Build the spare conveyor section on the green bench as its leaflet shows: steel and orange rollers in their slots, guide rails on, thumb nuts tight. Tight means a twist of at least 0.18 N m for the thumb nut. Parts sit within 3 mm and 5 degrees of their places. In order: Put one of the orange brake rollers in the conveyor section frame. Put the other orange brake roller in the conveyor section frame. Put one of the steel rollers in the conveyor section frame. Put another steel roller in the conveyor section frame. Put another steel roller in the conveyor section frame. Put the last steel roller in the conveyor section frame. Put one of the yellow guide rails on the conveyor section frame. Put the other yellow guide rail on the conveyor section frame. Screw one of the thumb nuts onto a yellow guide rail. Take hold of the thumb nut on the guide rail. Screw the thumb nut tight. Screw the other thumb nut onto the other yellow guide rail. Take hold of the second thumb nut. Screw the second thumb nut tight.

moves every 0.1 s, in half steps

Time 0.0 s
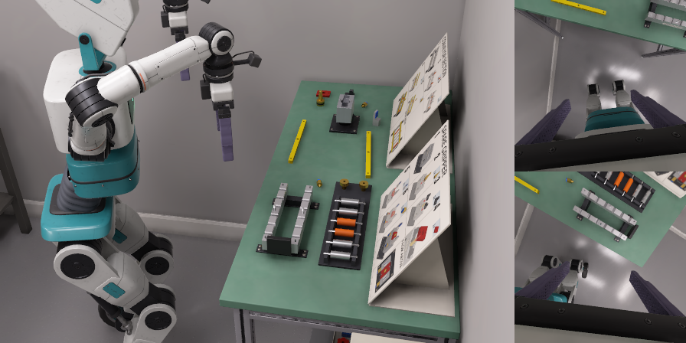C534 R473704582500600500513500401128e410652544 L441696670500600500513500401128e409643736

hold
B500500496
B500500486
B500500472
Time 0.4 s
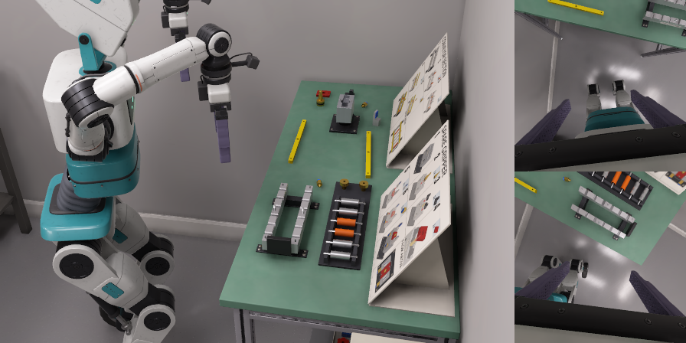C534 R471704579500600500511500401128e408652543 L442696668500600500510500401128e410643736

L500500498 B500500458
R498500498 B500500447
R498500498 L500500498 B500500438
R498500498 B500500432
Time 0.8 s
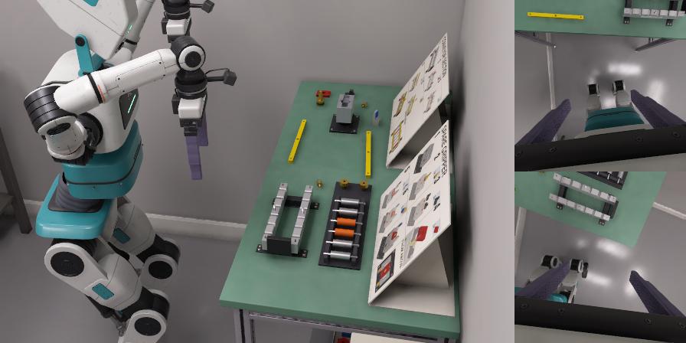C534 R456704562500600500493500400128e390652538 L443696655500600500493500400128e423643728

B500500429
B500500428
R500500500 B500500430
B500500435
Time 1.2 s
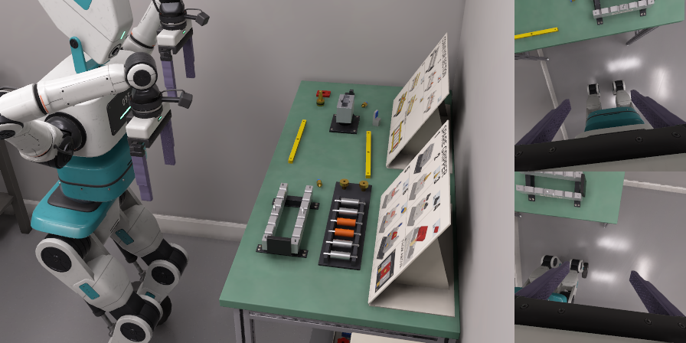C534 R434704545500600500472500404128e364652535 L442696638500600500472500404128e438643714

B500500443
B500500454
B500500466
R502500502 B500500479
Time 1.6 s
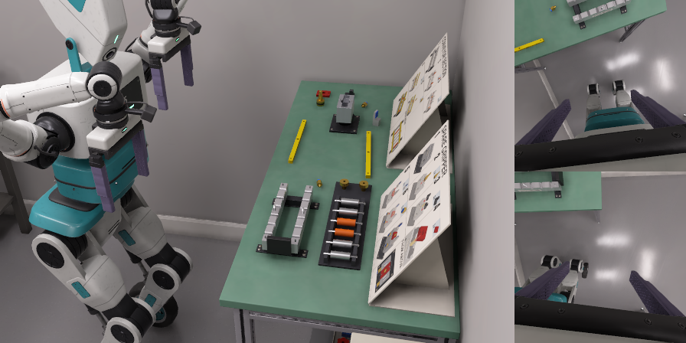C534 R420704537500600500460500408128e347652537 L440696629500600500460500408128e446643703

B501500490
R504500502 L500500502 B508500489
R502500500 B519500477
B531499461
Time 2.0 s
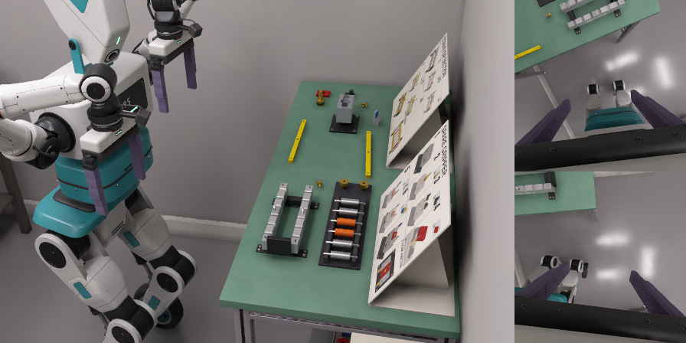C534 R418704532500600500454500411128e345652537 L443696623500600499454500411128e452643697

B542498447
R500502496 L502500496 B549497438
B553497433
R498500498 B553497432
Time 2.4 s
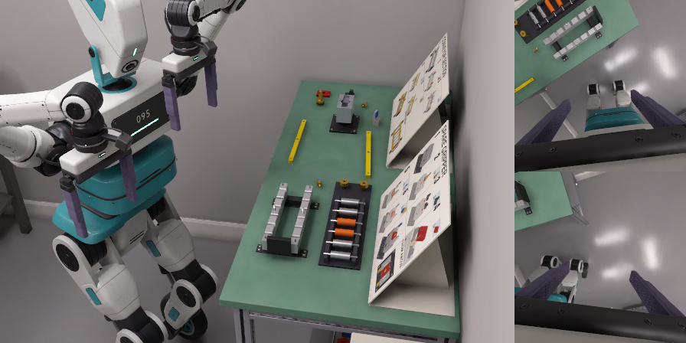C534 R413704513500600500438500421128e342652532 L455696597500600500438500421128e477643671

B550497436
B544497444
B535498455
R500498502 L498500502 B523499469
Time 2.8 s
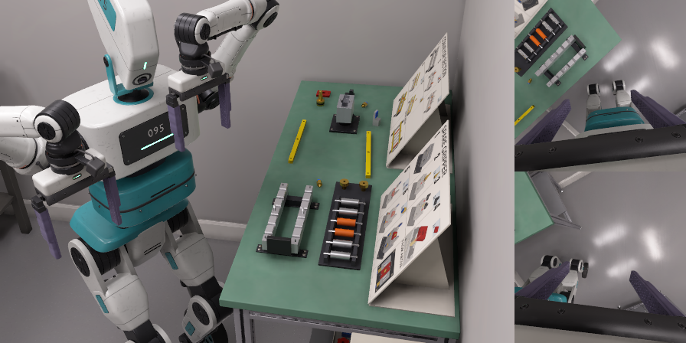C534 R407705499500600500427500431128e339652529 L461696576500600500427500432128e496643642

R500498504 B511500486
R502498504
L500500504
hold
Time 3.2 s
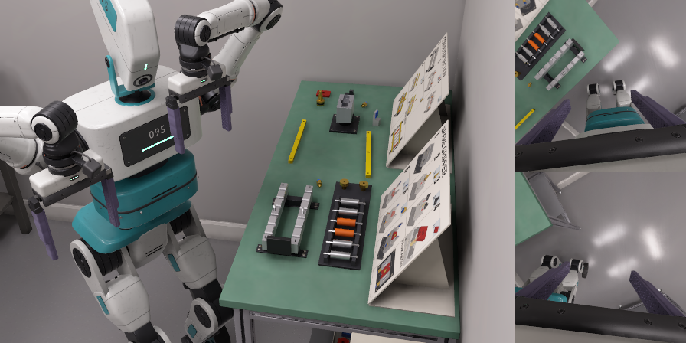C534 R406704498500600500426500433128e339652528 L461696574500600500425500433128e498643637

hold
L518512502500496500495
L540526506500492500486
L562538508500490500500
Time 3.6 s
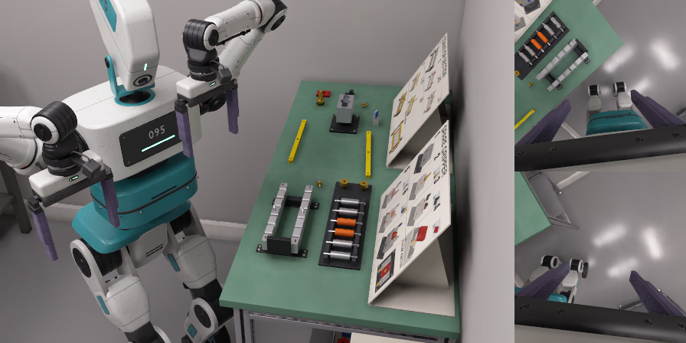C534 R406704498500600500426500433128e339652528 L465699574500600500428500431128e501644639

L576548508500486500477
L582552508500484500500e542526532
L584554510500484500491e538526532
L582552510500486500500e538530530
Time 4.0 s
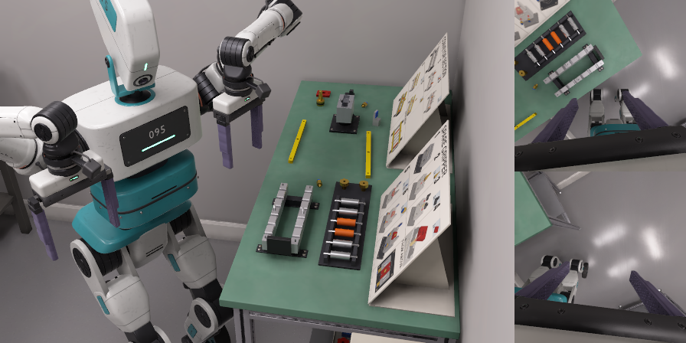C534 R406704498500600500426500433128e339652528 L485711576499600500437499423096e511650646

L584552512500486498490e536532526
L584552510500484498500e532532526
L584554510500484500491e530534524
L584554510500484500500
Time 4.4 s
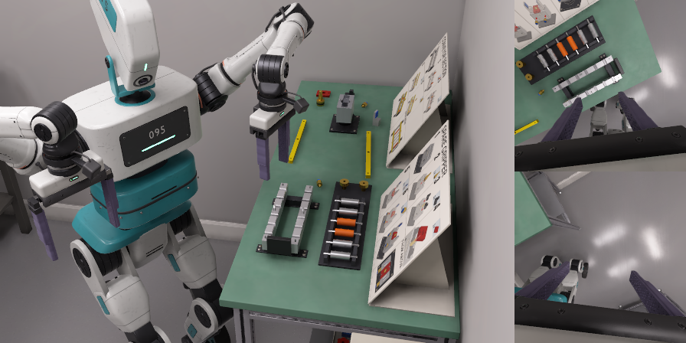C534 R406704498500600500425500433128e339652528 L502722578499600500445499416077e518658651

L584552510500484498491
L582552510500484498500
L582552510500486498491
L584554510500486498500e518528512
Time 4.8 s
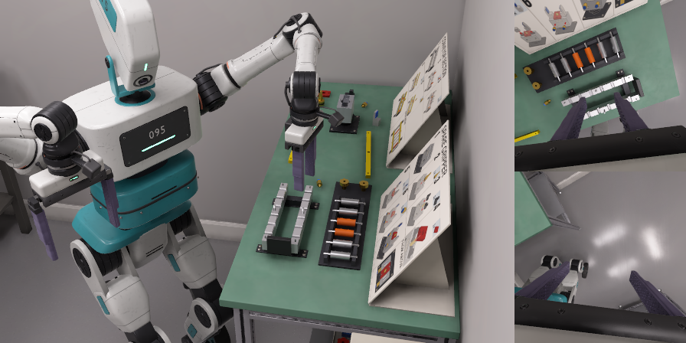C534 R406704498500600500426500433128e339652528 L522735580500600500457500410059e524666655

L584552510500484498490e514524508
L582552508500484498500e516530506
L582554508500484500490e524548504
L574562508500484500500
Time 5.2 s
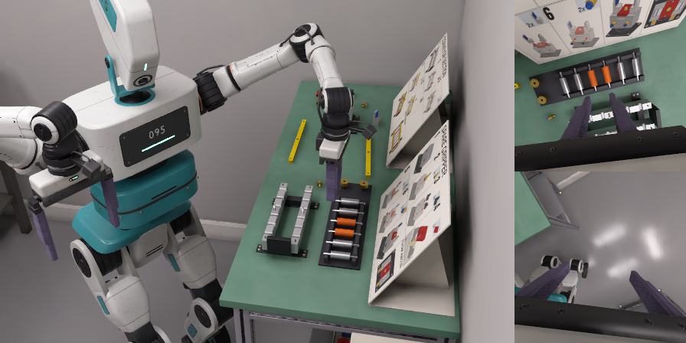C534 R406704498500600500426500433128e339652528 L541747582499600500468500405039e528674656

L562568508500484498495
L538562504500486498500
L518552502498490498500
L506530502
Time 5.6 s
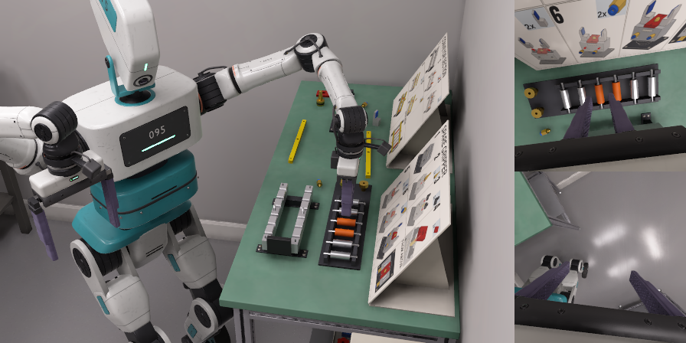C534 R406704498500600500426500433128e339652528 L548760584500600500477500403034e531681656

hold
hold
hold
L500516500
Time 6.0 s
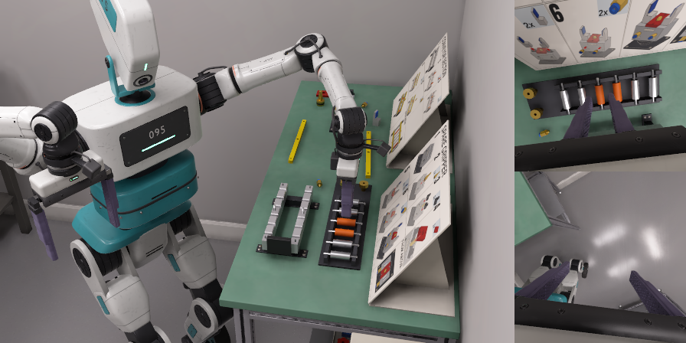C534 R406704498500600500426500433128e339652528 L548761583500600499477500403034e531681656

L500532500502500500500
L500538500
L500536500
L500534500
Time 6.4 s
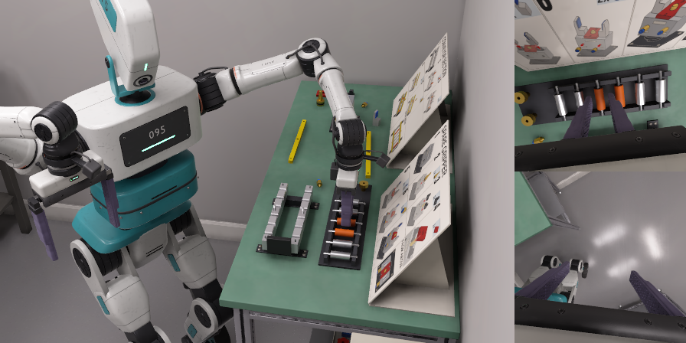C534 R406704498500600500426500433128e339652528 L548769584500600501477501403034e532684655

L500530500
L500518500
hold
hold
L500498500500500500466
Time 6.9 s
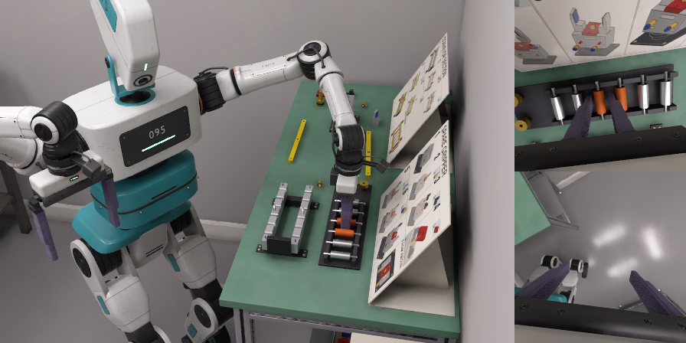C534 R406704498500600500426500433128e339652528 L548772584500600501477501403034e533686654

hold
L500500500
hold
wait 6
L500500502
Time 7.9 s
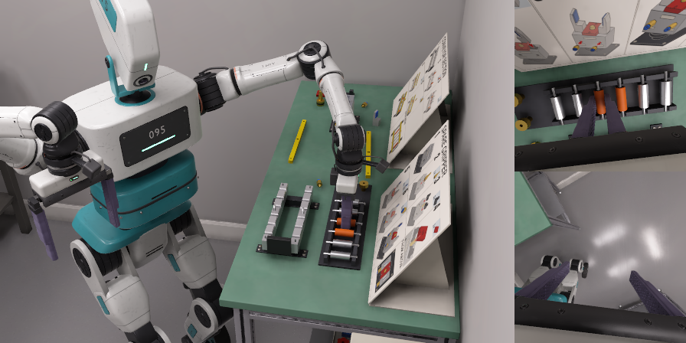C534 R406704498500600500426500433128e339652528 L548772584500600501477501403018e533686654

hold
hold
hold
L498472500
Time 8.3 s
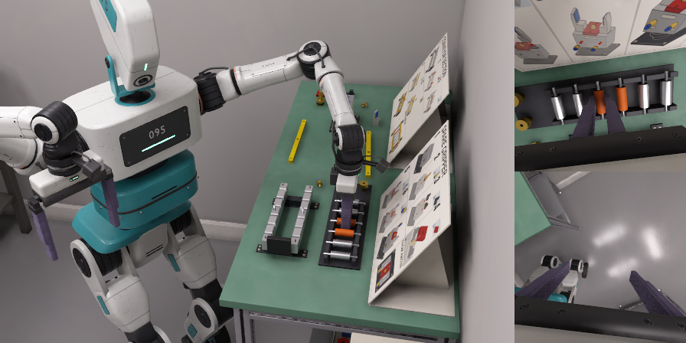C534 R406704498500600500426500433128e339652528 L548772584500600501477501403018e533686655

L494440502
L480420508
L464420518500500500500
L442438530
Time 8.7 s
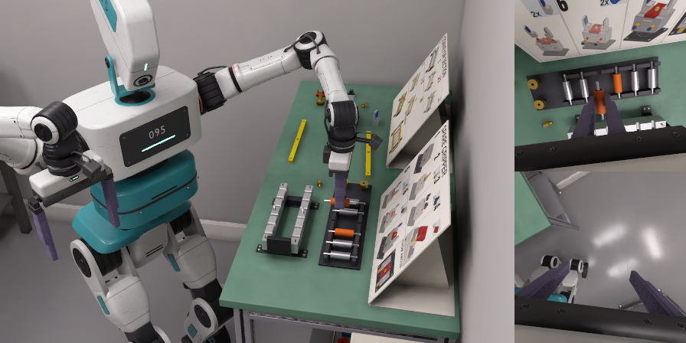C534 R406704498500600500426500433128e339652528 L542755587501600500477500403018e531681660

L424462538
L414482542e490490544
L410496542e492496540
L412510542e494502536
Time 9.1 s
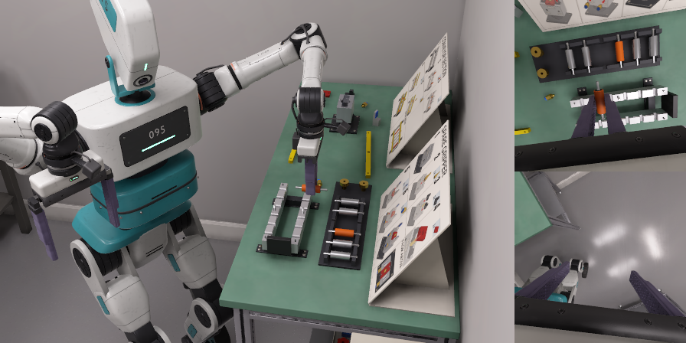C534 R406704498500600500426500433128e339652528 L523752596501600500477500403018e529679670

L420522540e496506528
L446536528e500510514
L474542512
L490530504
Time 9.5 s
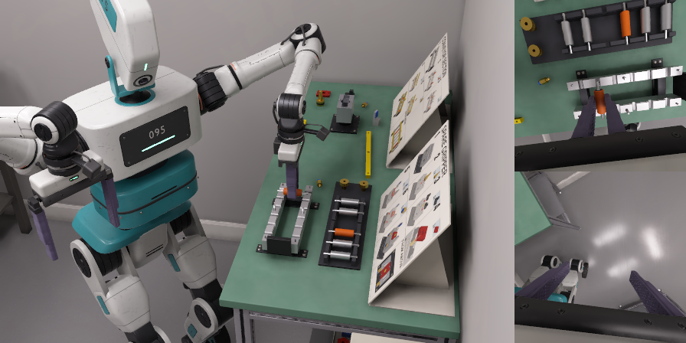C534 R406704498500600500426500433128e339652528 L513759601500600501477501403018e529681673

hold
hold
hold
L502512500
L504524500
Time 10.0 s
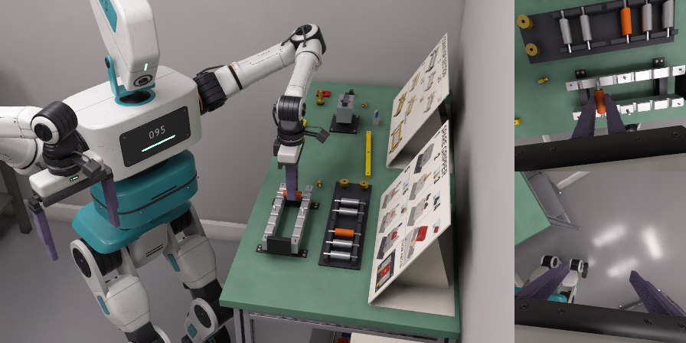C534 R406704498500600500426500433128e339652528 L513761601500600500477500403018e529682673

L502526500498500500500e506522498
L500522498498500500510e508524502
L500512500
hold
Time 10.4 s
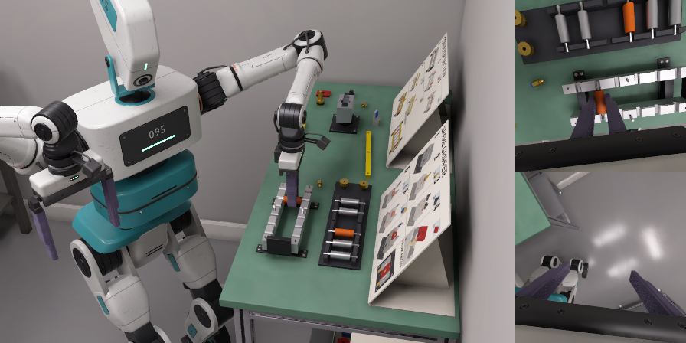C534 R406704498500600500426500433128e339652528 L514765601500600500477500403020e531685673

L500502500
hold
hold
hold
L500472498
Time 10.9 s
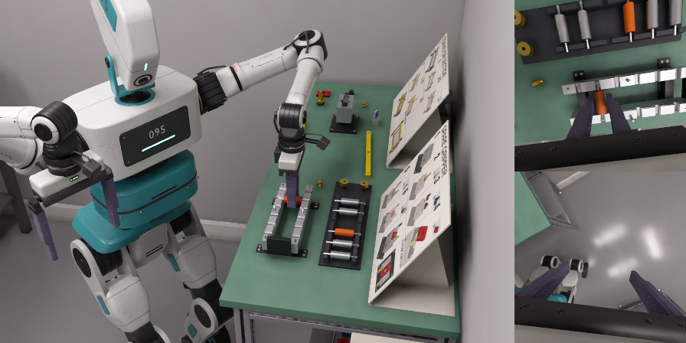C534 R406704498500600500426500433128e339652528 L514765601500600500477500403028e531685673

L506444494
L528438478
L550448458500500500503
L566468442e502478450
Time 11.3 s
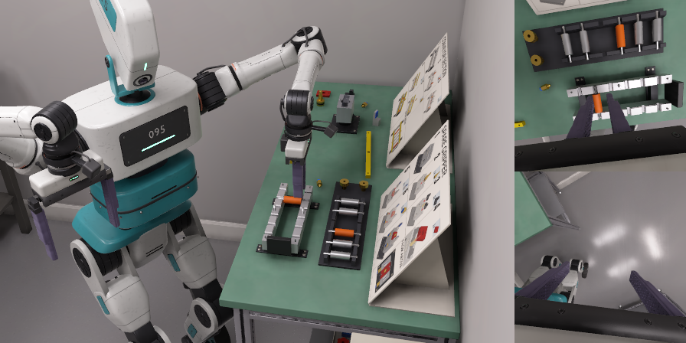C534 R406704498500600500426500433128e339652528 L520753596500600499477499403028e530682670

L572488436500500500504e502482440
L574496436
L574502436
L574514438500500498500
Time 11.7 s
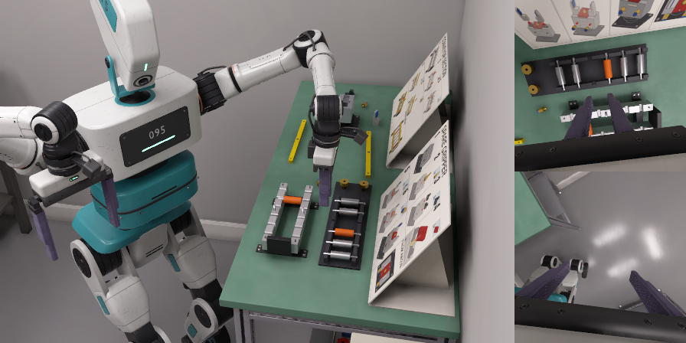C534 R406704498500600500426500433128e339652528 L536751582499600500477500403032e531680656

L566528444
L544540462498500498503
L522544482
L508530496
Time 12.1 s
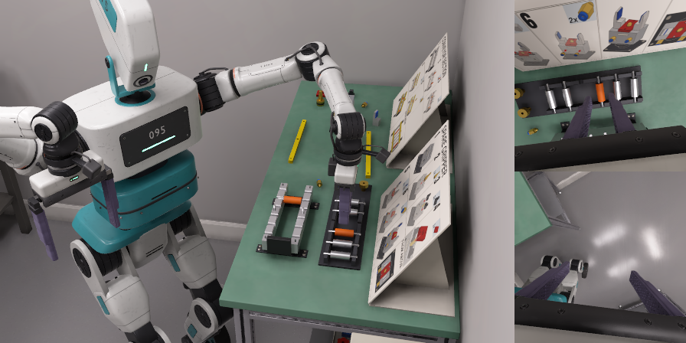C534 R406704498500600500426500433128e339652528 L545759573499600500477500403035e532684646

hold
L500502500
hold
L500504500
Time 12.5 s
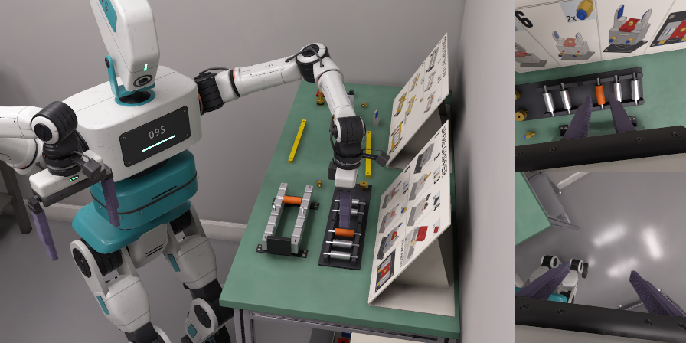C534 R406704498500600500426500433128e339652528 L546760573500600500477500403035e532684647

L500516500e500498496
L498530500
L498536500
L500540502
